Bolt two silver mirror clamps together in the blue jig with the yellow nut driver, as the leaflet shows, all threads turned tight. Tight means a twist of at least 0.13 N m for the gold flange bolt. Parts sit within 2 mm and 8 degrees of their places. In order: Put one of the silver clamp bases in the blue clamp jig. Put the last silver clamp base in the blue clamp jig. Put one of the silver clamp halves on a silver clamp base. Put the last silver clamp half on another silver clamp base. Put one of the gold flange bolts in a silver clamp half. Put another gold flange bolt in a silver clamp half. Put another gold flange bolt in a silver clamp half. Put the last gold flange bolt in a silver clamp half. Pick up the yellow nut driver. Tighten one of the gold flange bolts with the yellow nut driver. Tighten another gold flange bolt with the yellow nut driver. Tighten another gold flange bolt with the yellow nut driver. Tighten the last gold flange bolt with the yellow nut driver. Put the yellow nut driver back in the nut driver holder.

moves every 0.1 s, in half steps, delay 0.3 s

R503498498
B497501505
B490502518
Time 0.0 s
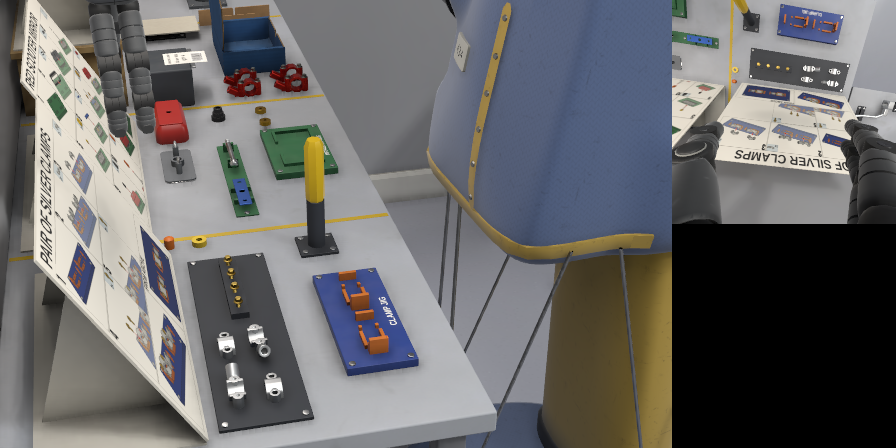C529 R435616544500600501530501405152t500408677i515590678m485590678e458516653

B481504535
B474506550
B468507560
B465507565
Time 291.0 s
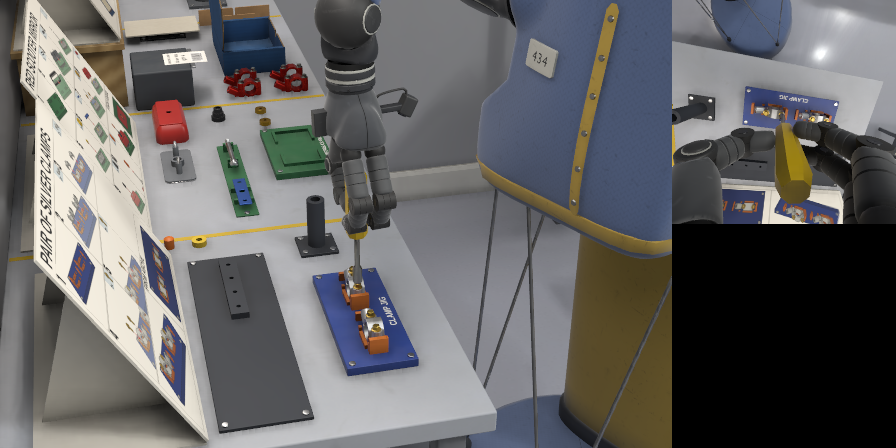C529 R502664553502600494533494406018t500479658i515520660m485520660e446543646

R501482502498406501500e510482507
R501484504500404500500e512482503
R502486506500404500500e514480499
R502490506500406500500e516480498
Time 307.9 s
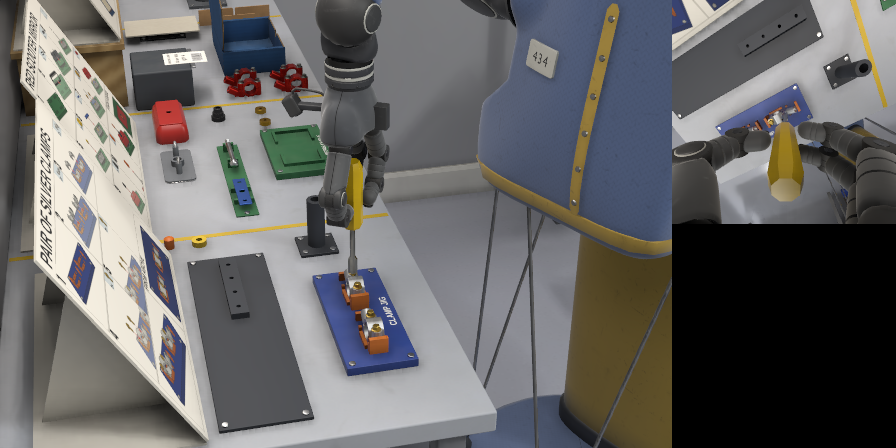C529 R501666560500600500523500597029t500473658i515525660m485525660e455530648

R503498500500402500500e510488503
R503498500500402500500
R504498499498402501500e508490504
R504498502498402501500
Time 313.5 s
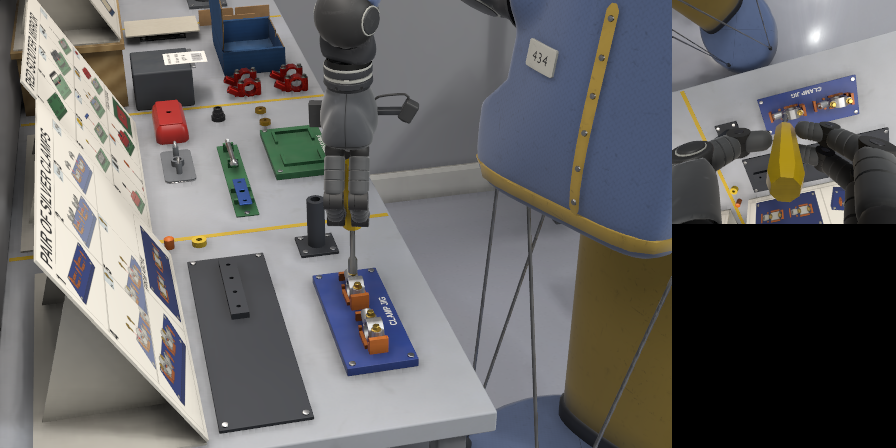C529 R501666561501600500500500400026t500474658i515523660m485522660e446541648

R502496499500404500500e507488503
R503496498498404501500
R503496498498404501500e507490503
R502498499500404500500
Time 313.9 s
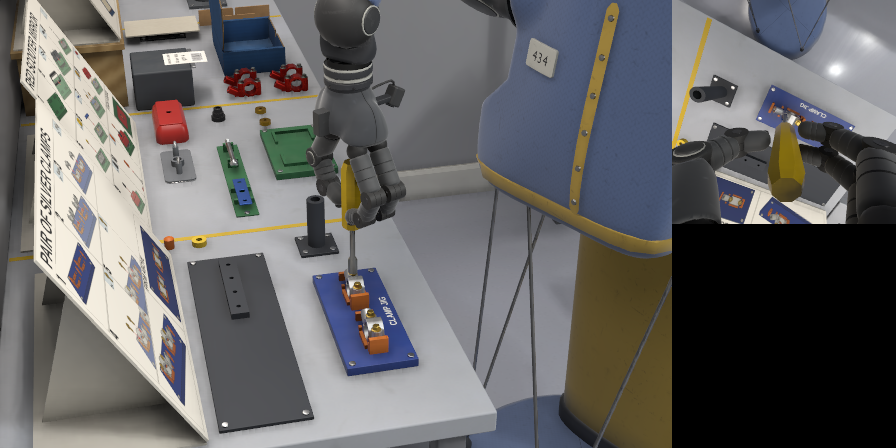C529 R501666561500600501565500424030t500473658i515525660m485525660e448539648

R502496499500404500500e508490504
R502498499500404500500
R504496499498404501500e508488501
R503498498498404501500
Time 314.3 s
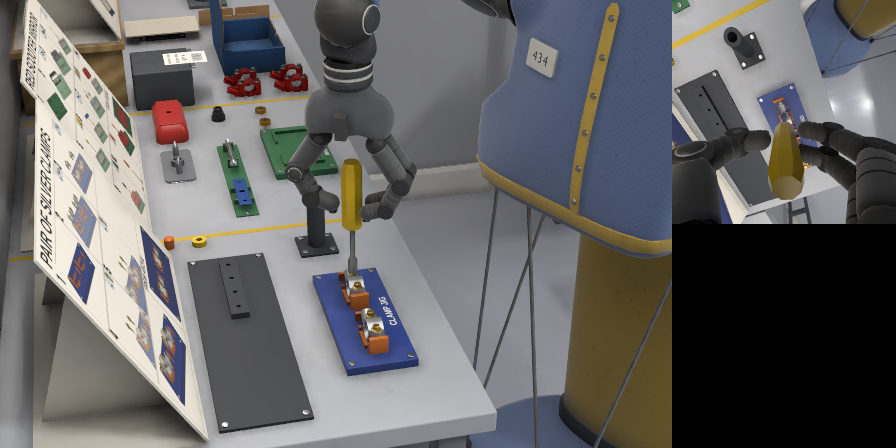C529 R500666561500600500600500495030t500473659i515525660m485525660e451535648

R503498498498404501500e508488501
R504500499500404500500
R504496499500404500500e510488503
R502496499498406501500
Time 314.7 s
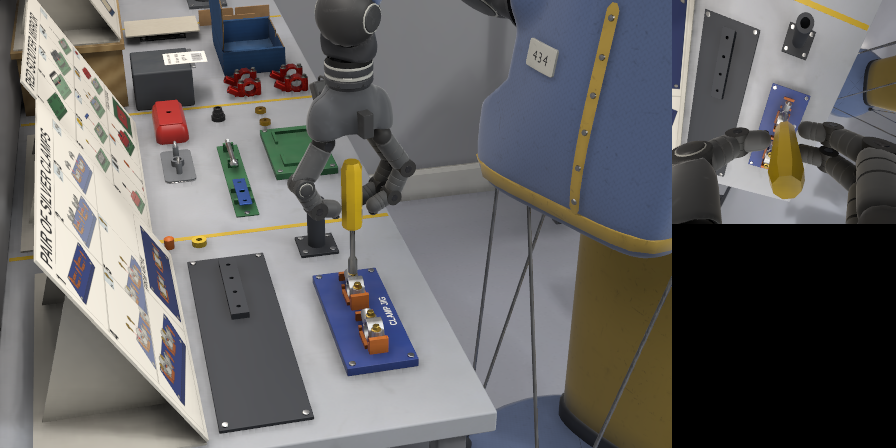C529 R500666560500600500584500555030t500473659i515525660m485525660e452533648

R503496500498406501500e508490504
R504498499500404500500
R504498499500404500500e508490501
R504498499498404501500
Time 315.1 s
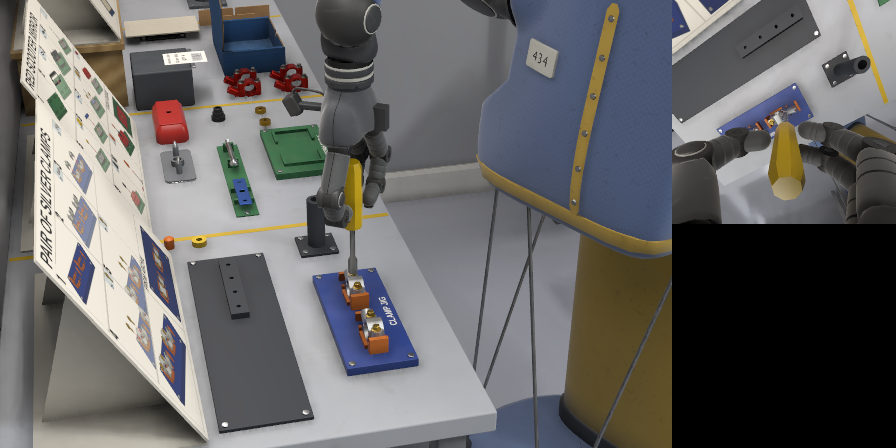C529 R501666560500600500527500596030t500473659i515525660m485525660e455530648

R503498500498404501500e510488503
R503498500500404500500
R504498499500404500500e508490501
R503498500500404500500
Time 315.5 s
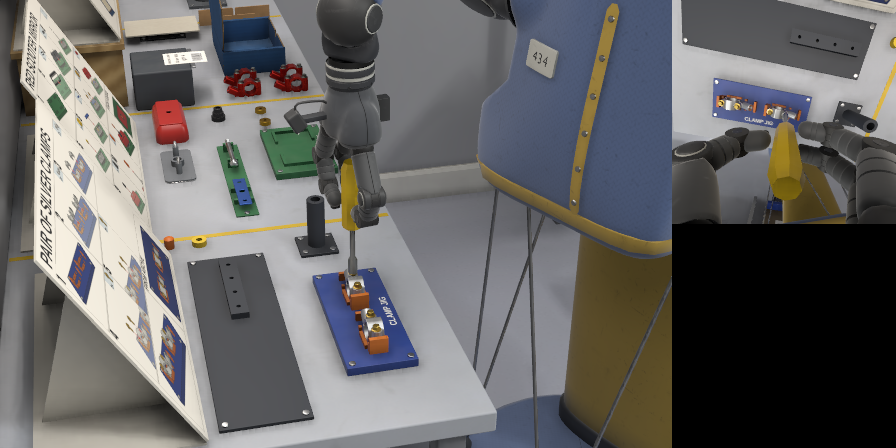C529 R501666560500600500449500586030t500473659i515525660m485525660e458527648

R504496502500404500500e510488503
R504496502499404498500
R503498500497404500500e510488503
R501500502498404501500t500506500i500495500m500495500
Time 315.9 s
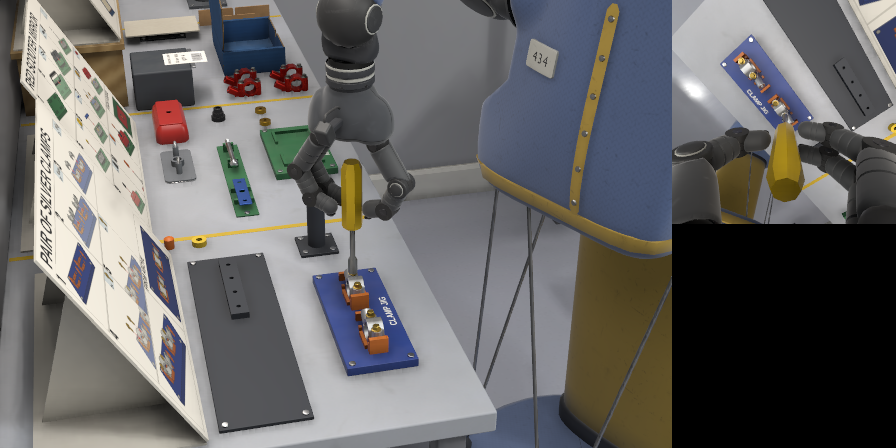C529 R501666560500600500405500531030t500473659i515525660m485525660e461524647

R503498500498404501500
R503496500500408500500i500495500m500495500e510492500
R501498502500438500500t500503500i500496500m500496500
R503498500500478500500t500498499i500499499m500500499
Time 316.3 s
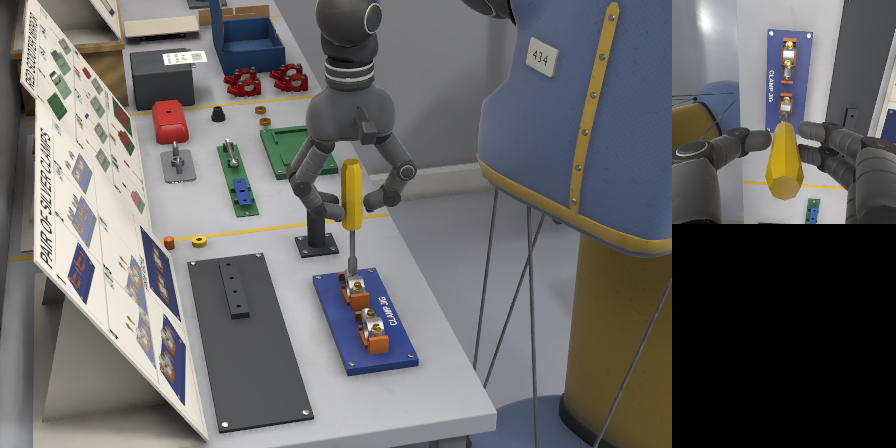C529 R501666561500600500405500469025t500476659i515523660m485524660e463521648

R504498499500512500500t500500498i500499499m500499499
R503500498500534500500t500502497i500498498m500498498
R502500499500560500500t500504498i500498499m500497499e490510500
R502498499501582502500t500504499i500497499m500496499
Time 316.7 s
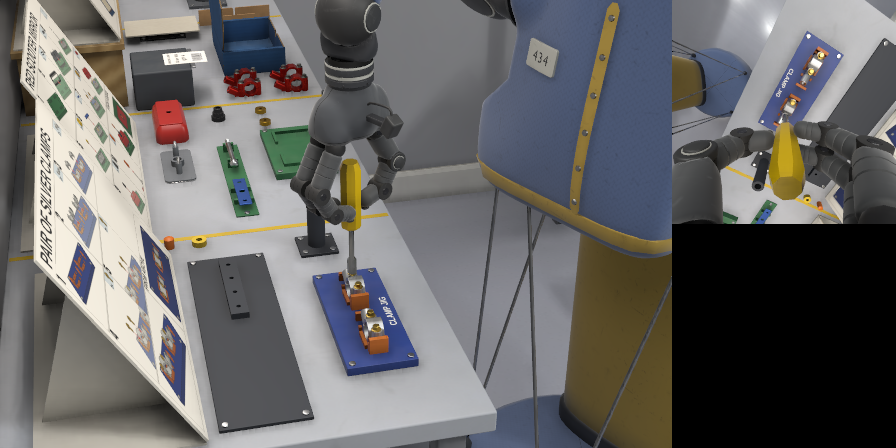C529 R501666561501600500420500441021t500477658i515520660m485521660e464520648

R504496499501592502500e486514501
R503498498500596500500e485516503
R502498499502596499500t500504499i500497499
R502498499502596499500m500496499e484516502
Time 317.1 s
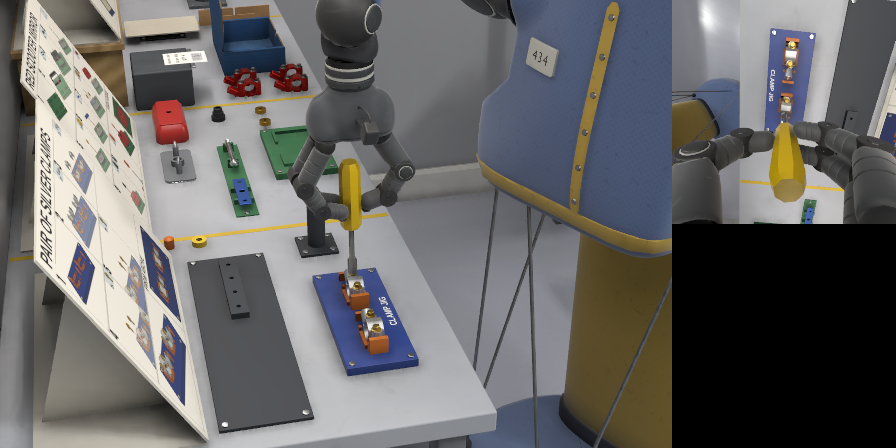C529 R501666561500600500400500491019t500479658i515520659m485520660e462522647

R503498498500596500500i500496499
R503498498500596500500e486516501
R502498499500596500500
R502500499500596500500e486516501
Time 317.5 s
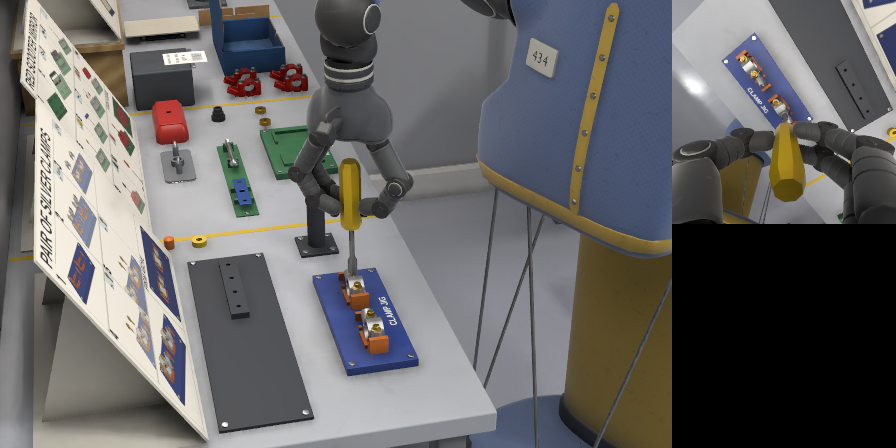C529 R501666560500600500419500559019t500479658i515520660m485520660e459525648

R503500500502594499500
R503500500502594499500e487516499
R502500499501596502500
R502498499501596502500
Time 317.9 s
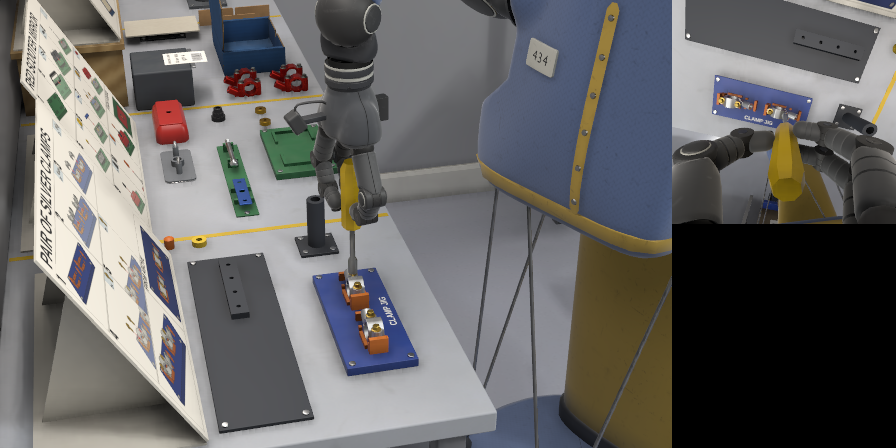C529 R501666560500600500478500597019t500479658i515519660m485520660e456528648

R502498499500596500500e485518503
R502500499500596500500
R503500500502596499500e488514501
R501500502502596499500
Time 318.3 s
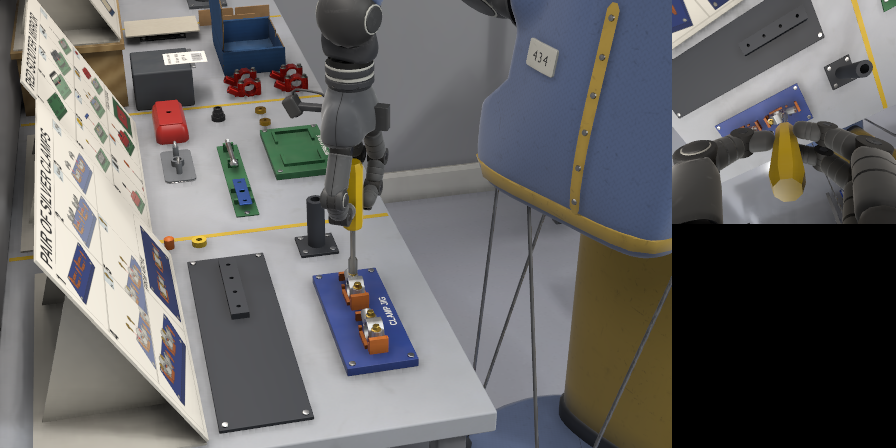C529 R501666560500600500547500588019t500479658i515519660m485520660e454531648

R501500502501594502500e487516502
R503500500501594502500
R504500499500596500500e488514501
R503500500500596500500
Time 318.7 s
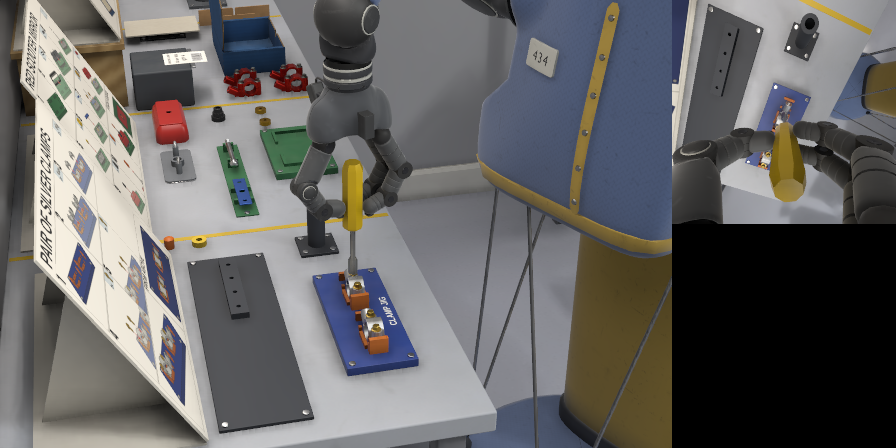C529 R500666560500600500593500536018t500479658i515519660m485520660e452534648

R503498500502596499500e490514503
R503498500502596499500
R503500500501596502500e488516501
R504500502501596502500
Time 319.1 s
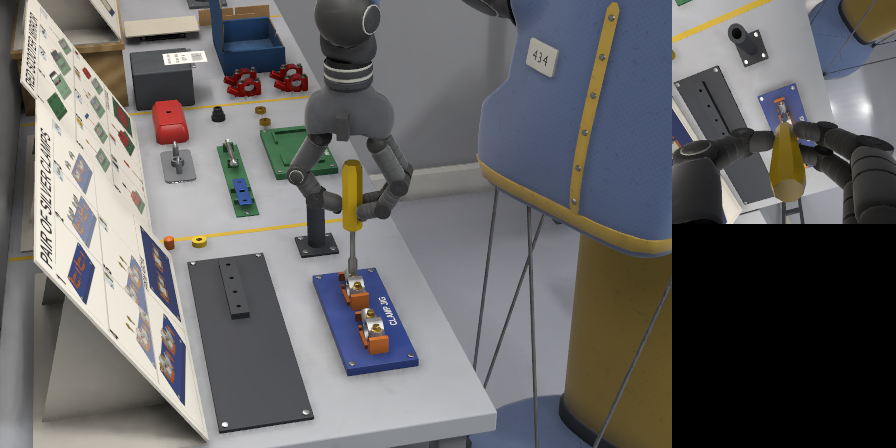C529 R500666561500600500594500465018t500479658i515519660m485520660e450536648

R506500501502596499500e488514501
R504500499502594499500
R503500500501594502500e490514500
R503500500501596502500t500503499m500495498
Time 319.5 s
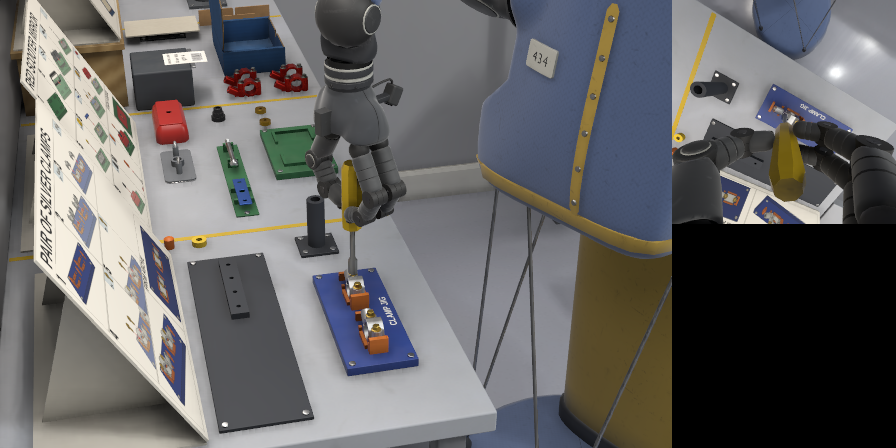C529 R501666561500600500555500417018t500479658i515519660m485520660e448539648

R504500499500596500500e490516503
R504500499500570500500
R503500500500532500500
hold
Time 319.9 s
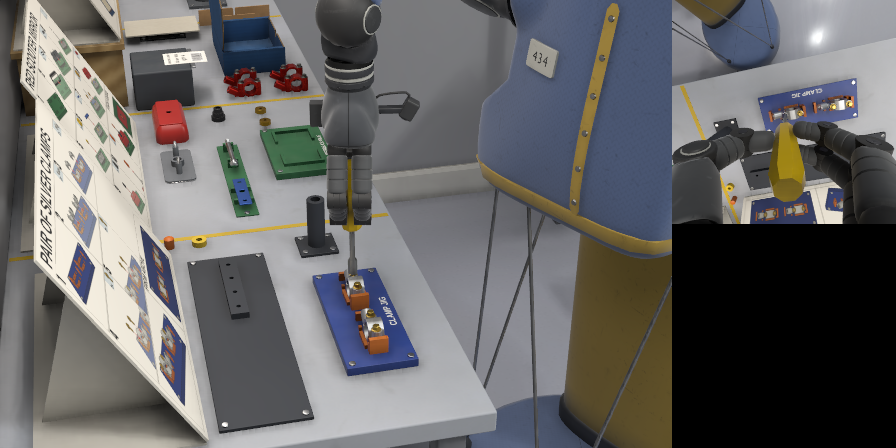C529 R501666561500600500487500401018t500479658i515519660m485520660e446541648

hold
hold
R503500500500494500500t500502500i500499500m500498499
R503500500500490500500t500499500i500501500m500501500
R503500500501484502500t500498500i500502500m500502500
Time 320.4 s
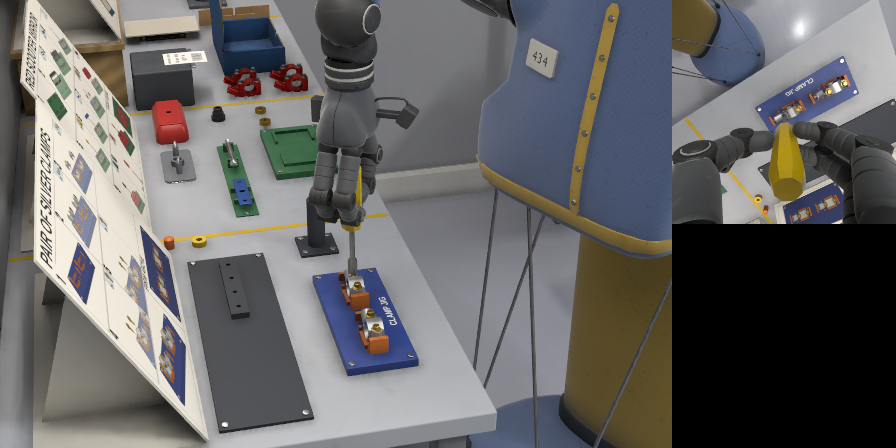C529 R501666561500600500465500406018t500479658i515519660m485520660e446542648

R503500500501474502500t500497500i500503500m500503500
R502498499500446500500t500496500i500504500m500504500e503494500
R502496499500418500500i500504500m500504500
R502496499500404500500i500504500e507490503
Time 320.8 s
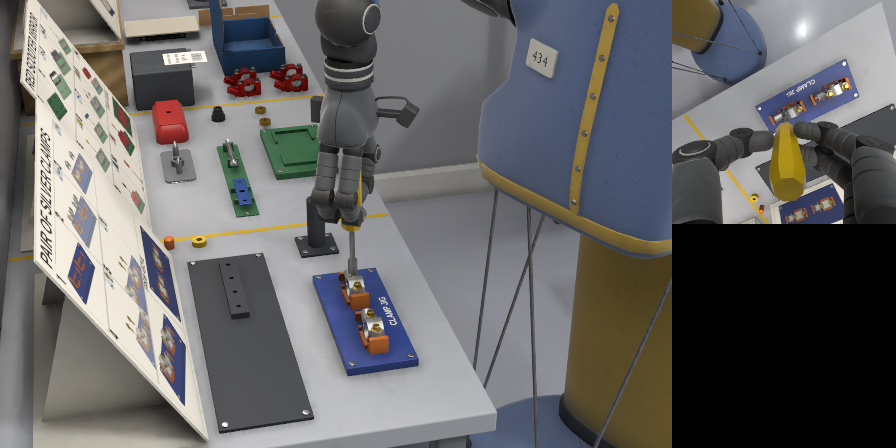C529 R501666561500600500473500404021t500477658i515520660m485521660e446542648

R502498499500402500500
R502498499498404501500e508490504
R502498499498404501500
R502496499500402500500e507488503
